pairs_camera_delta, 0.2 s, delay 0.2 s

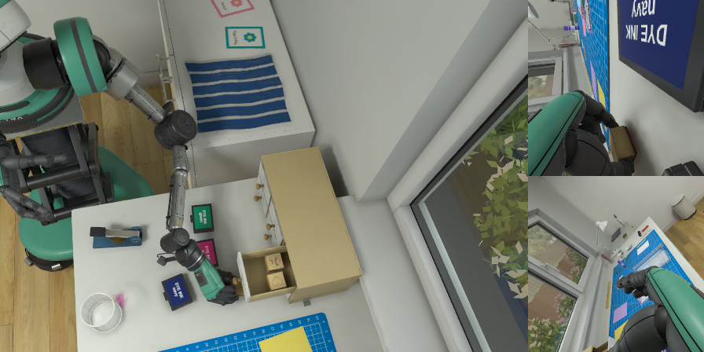R -420 16 865, 98 15 9, -10 91 -41, 96, tips 15 -12 123, 21 106 124, 4 106 125, -13 107 122, -28 104 102. L -84 309 1199, 72 24 65, -13 -87 47, 23, tips 15 -19 125, 15 -72 126, 6 -43 73, -10 -41 65, -22 -40 59. Camera 1224, 9 -47 -88

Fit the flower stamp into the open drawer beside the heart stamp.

L: position x=-16 y=+2 z=-6 grip=-16 thumb thumb_x=+1 thumb_y=-14 thumb_z=-3 index index_x=+1 index_y=+14 index_z=-4 middle middle_x=+0 middle_y=+0 middle_z=-4 ring ring_x=+0 ring_y=+0 ring_z=-4 little little_x=+1 little_y=+0 little_z=-4
